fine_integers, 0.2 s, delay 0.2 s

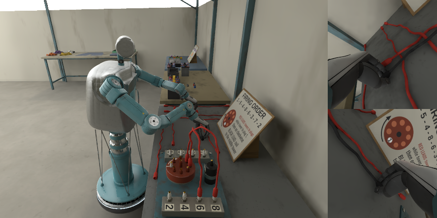R 613 -157 9, 2 -26 -97, 100 7 0, 15, tips 15 31 125, 21 62 125, 4 60 126. L 575 247 8, -1 5 -100, -98 -18 0, 16, tips 15 -30 125, 21 -60 126, 4 -60 125. Base. Camera 441 -1266 699, -6 91 -41, 100 6 -2
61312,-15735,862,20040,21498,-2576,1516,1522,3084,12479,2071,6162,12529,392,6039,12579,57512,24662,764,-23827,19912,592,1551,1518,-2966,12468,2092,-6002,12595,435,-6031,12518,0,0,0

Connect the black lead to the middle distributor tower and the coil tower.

61228,-15718,3002,20256,21565,-2490,8,1729,5413,11645,1979,4615,12051,390,5390,12269,57481,24641,2850,-24003,19879,363,0,1720,-5305,11725,2004,-4633,12072,422,-5236,12219,-5,-17,0
